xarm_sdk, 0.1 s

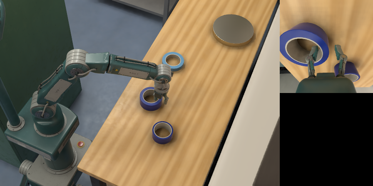R 258 -499 42, 0 0 -100, 0 -100 0, 40. Base. Camera -717 -837 1570, 52 24 -82, 42 -91 1
arm.set_servo_cartesian([258.4, -499.3, 41.5, 179.8, 0.0, 0.0])
arm.set_gripper_position(486)
base.move(0.0, 0.0, 0.0)

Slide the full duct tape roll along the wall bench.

arm.set_servo_cartesian([258.1, -499.4, 34.8, 179.6, -0.1, 0.1])
arm.set_gripper_position(493)
base.move(0.1, 0.0, 0.0)
